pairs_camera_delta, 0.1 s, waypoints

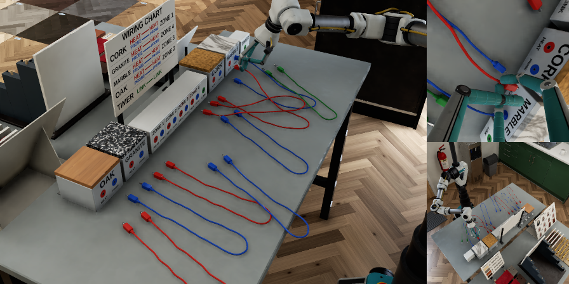R 115 -262 1737, -39 56 73, -77 -64 8, 24, tips 0 37 173, 8 6 199, -6 6 200. Base. Camera 936, 0 -78 -62

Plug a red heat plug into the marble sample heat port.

position x=+7 y=-15 z=+37 rotation rx=+0.2 ry=-1.2 rz=-0.8 grip=+1 thumb thumb_x=+0 thumb_y=+0 thumb_z=-1 index index_x=-15 index_y=-1 index_z=-6 middle middle_x=+15 middle_y=-2 middle_z=-6 | base forward=+0 left=+0 turn_left=-0.1
